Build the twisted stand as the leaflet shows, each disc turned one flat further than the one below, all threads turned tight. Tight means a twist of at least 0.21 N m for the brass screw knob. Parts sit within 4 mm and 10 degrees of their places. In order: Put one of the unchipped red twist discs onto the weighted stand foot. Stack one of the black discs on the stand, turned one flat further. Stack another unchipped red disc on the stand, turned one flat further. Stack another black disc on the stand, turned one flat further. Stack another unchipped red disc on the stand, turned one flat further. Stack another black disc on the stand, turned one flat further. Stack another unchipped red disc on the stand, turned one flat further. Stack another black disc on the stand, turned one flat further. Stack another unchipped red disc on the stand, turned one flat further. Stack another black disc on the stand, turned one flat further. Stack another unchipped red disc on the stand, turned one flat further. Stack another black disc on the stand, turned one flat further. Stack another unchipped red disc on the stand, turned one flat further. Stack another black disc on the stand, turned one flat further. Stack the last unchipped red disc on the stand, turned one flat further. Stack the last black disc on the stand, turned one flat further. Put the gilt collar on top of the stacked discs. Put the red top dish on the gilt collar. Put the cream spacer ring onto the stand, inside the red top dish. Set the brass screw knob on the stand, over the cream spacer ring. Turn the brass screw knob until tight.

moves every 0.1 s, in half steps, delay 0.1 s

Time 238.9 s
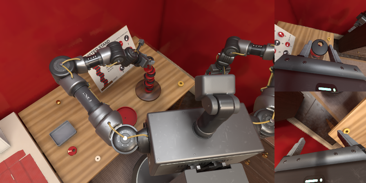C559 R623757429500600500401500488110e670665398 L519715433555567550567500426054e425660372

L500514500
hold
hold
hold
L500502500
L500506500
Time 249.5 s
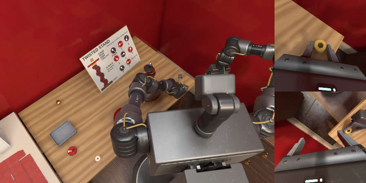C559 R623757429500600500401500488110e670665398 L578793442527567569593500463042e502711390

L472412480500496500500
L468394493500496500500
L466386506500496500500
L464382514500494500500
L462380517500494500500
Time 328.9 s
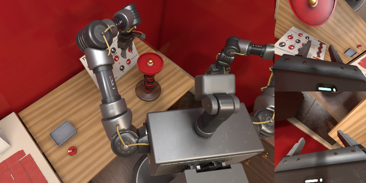C559 R623757429500600500401500488110e670665398 L487704435500600500455500411060e463619377

hold
L502500500
hold
hold
hold
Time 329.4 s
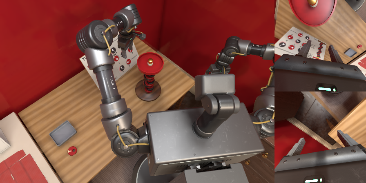C559 R623757429500600500401500488110e670665398 L487704435500600500455500411060e463619377

done
